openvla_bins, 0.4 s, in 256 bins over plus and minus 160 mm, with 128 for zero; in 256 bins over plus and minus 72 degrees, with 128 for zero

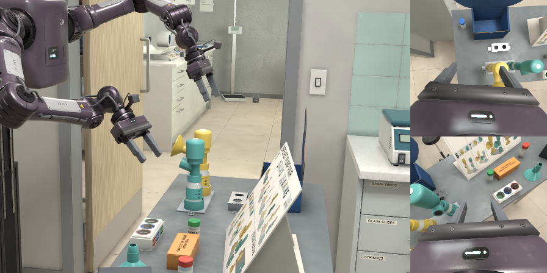R -158 53 1640, 58 78 -23, -61 23 -76, 56. L 22 -138 1928, 40 91 7, -31 20 -93, 100. Base. Camera 1471, 3 -98 -22

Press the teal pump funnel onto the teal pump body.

124 152 81 131 135 134 129 128 128 128 128 128 128 231 128 128 128
